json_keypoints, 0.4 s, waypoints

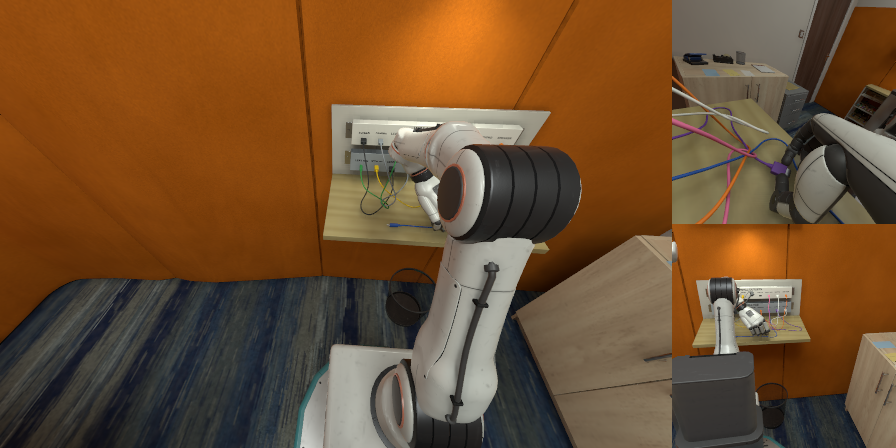R 529 -168 882, 13 -34 -93, -85 -52 7, 6, tips 24 46 154, 26 82 157, 9 64 90, -14 61 80, -32 59 73. Base. Camera 20 161 1418, 67 4 -74, 7 -100 0
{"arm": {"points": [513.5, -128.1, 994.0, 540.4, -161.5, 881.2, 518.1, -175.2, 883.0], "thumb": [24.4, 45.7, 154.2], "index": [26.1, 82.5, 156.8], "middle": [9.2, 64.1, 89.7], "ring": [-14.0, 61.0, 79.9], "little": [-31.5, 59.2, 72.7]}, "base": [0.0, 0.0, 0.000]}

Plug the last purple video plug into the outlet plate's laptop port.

{"arm": {"points": [517.4, -97.9, 994.2, 541.4, -132.5, 881.4, 524.4, -142.9, 882.8], "thumb": [25.3, 49.1, 152.8], "index": [26.1, 77.5, 154.8], "middle": [9.2, 64.0, 89.9], "ring": [-15.0, 61.0, 79.9], "little": [-31.0, 59.1, 73.0]}, "base": [0.2, 0.0, 0.000]}
